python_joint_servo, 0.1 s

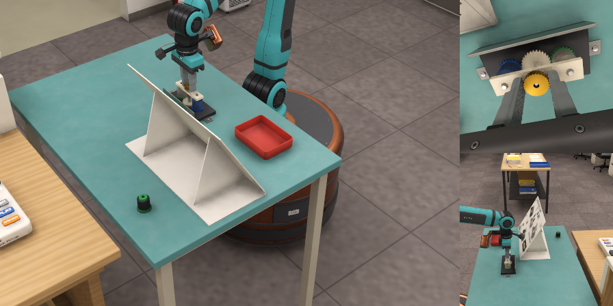R joints 11 -18 124 0 73 -166, 456 -76 883, 0 0 -100, -43 -90 0, 30. Base. Camera 1880 824 2012, -68 -36 -64, -47 89 -1
arm.servo_j([0.191, -0.308, 2.168, 0.001, 1.282, -2.891])
arm.gripper.move(0.030)
base.move(0.000, 0.000, 0.000)

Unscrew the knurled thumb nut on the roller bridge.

arm.servo_j([0.190, -0.309, 2.164, 0.001, 1.288, -2.664])
arm.gripper.move(0.044)
